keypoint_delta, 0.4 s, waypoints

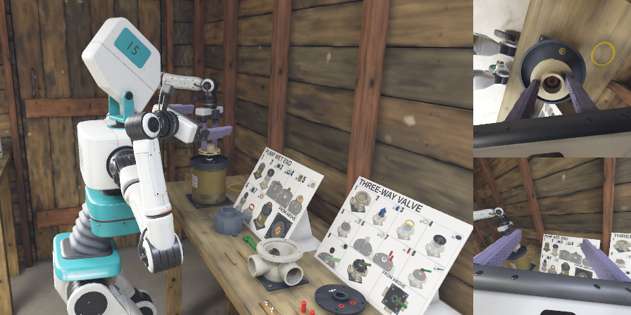R -74 194 1155, 52 7 85, 79 33 -51, 128. L -107 408 1757, 0 100 0, 60 0 80, 58. Base. Camera 656, 1 25 97, 100 -2 0

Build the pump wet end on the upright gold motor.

R500500500 L500500500485500509515500491
